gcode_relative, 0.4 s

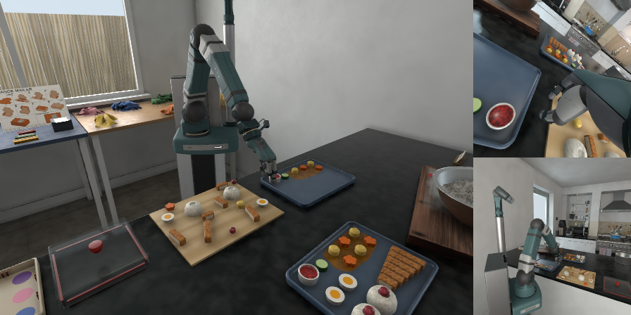R 482 285 76, -4 12 -99, 93 38 0, 18, tips 15 23 124, 15 70 125, 7 43 74. Base. Camera 1297 139 523, -91 4 -42, 5 100 -1

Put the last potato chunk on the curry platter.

G91 G1 X59.2 Y-86.9 Z-0.4 A2.1 B0.8 C-14.3 S18.1
